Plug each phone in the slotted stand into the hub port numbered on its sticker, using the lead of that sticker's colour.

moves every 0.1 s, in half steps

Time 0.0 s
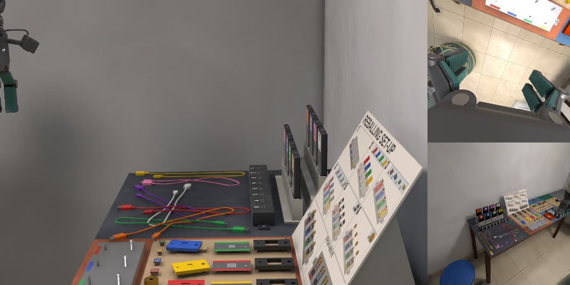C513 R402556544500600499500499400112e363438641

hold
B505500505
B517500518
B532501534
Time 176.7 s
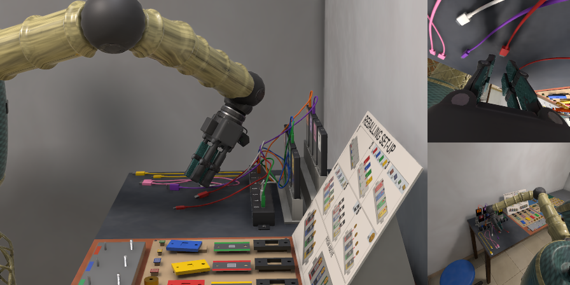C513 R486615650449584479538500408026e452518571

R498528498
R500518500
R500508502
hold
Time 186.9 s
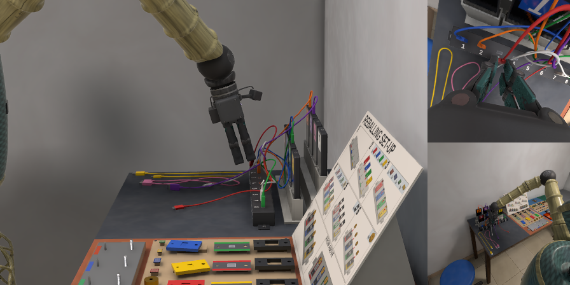C513 R513605660529596500501500400015e438477583

R520522508500508482500
R515520503500504490500
R508514500
R502508500500500498500
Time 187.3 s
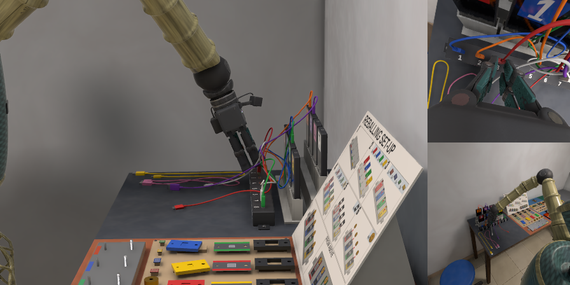C513 R517609661537593499497500400015e440476589

hold
hold
hold
hold
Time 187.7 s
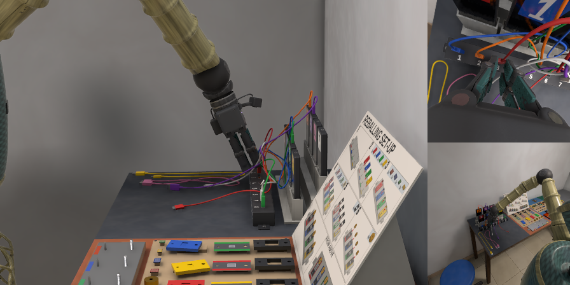C513 R517610661538593499497500400015e440476589

hold
hold
hold
hold
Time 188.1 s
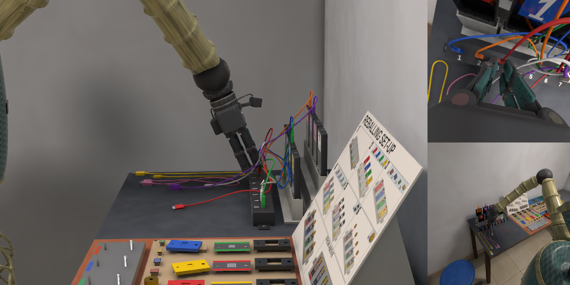C513 R517610661538593499497500400015e440476589

hold
hold
hold
R500500498
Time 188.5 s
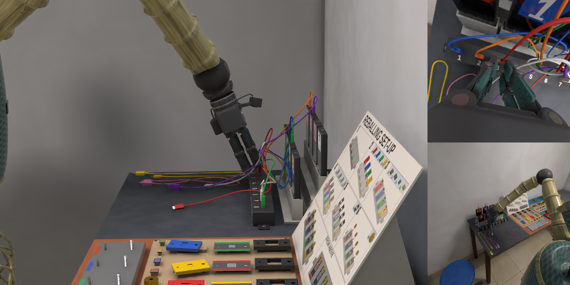C513 R517610661538593499497500400015e440476589

hold
R500502498
R500504500
R500506500
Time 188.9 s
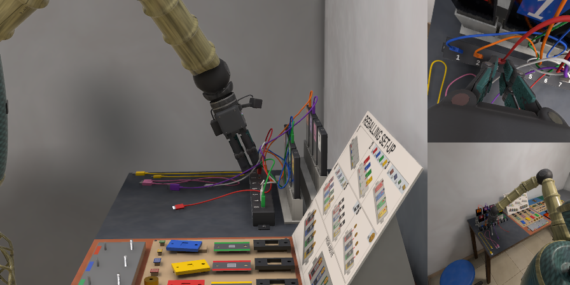C513 R517610660538593499497500400015e441476589

R500506502
R500510502
R501512504
R500518502
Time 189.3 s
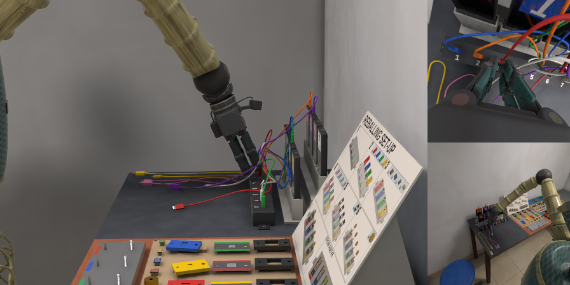C513 R517611660538592498497500400015e441477590

R500526502
R500532502
R500534500e514522499
R500530500
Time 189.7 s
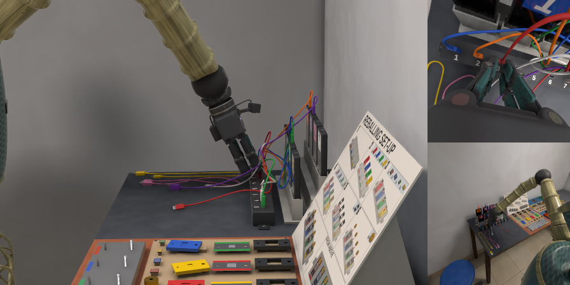C513 R517613661540591498497500400015e442477591

R500526500
R502514500
R502502500
R500500500
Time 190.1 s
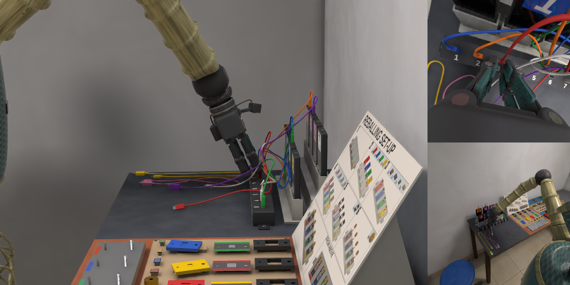C513 R517613661539592499497500400015e442477591

R500500500
hold
hold
hold
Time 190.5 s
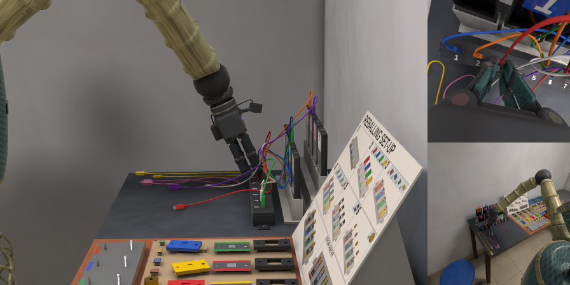C513 R517613661538592499497500400015e442477591

hold
R500502500
hold
hold
